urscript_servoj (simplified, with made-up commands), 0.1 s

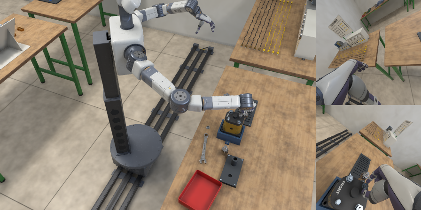R joints 72 60 -68 55 111 -70 -63, 617 -483 182, 0 -1 -100, 64 76 -1, 11, tips 17 28 124, 15 64 126, 7 45 63, -10 42 56, -22 42 51. L joints 69 45 -53 108 52 -93 49, 590 205 298, 0 0 -100, -100 0 0, 96, tips 15 12 123, 21 -106 124, 4 -106 125, -13 -107 122, -28 -104 102. Torso joints 817. Base. Camera 9 -1438 1372, 9 68 -73, 99 -17 -3
right: servoj([1.2488, 1.0542, -1.1919, 0.9602, 1.9442, -1.2291, -1.0959])
right: rq_move(225)
right: set_thumb([0.017, 0.028, 0.124])
right: set_index([0.015, 0.064, 0.126])
right: set_middle([0.007, 0.045, 0.063])
right: set_ring([-0.010, 0.042, 0.056])
right: set_little([-0.022, 0.042, 0.051])
left: servoj([1.2043, 0.7783, -0.9166, 1.8884, 0.9012, -1.6163, 0.8589])
left: rq_move(0)
left: set_thumb([0.015, 0.012, 0.123])
left: set_index([0.021, -0.106, 0.124])
left: set_middle([0.004, -0.106, 0.125])
left: set_ring([-0.013, -0.107, 0.122])
left: set_little([-0.028, -0.104, 0.102])
set_torso([0.817])
set_base([0.000, 0.000, 0.0000])

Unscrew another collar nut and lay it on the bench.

right: servoj([1.2171, 1.1849, -1.2400, 1.2462, 1.7396, -0.9441, -0.5025])
right: rq_move(224)
right: set_thumb([0.016, 0.027, 0.124])
right: set_index([0.015, 0.065, 0.126])
right: set_middle([0.007, 0.044, 0.068])
right: set_ring([-0.010, 0.042, 0.059])
right: set_little([-0.021, 0.040, 0.054])
left: servoj([1.2039, 0.7783, -0.9170, 1.8856, 0.9009, -1.6146, 0.8569])
set_base([0.000, 0.000, -0.0002])
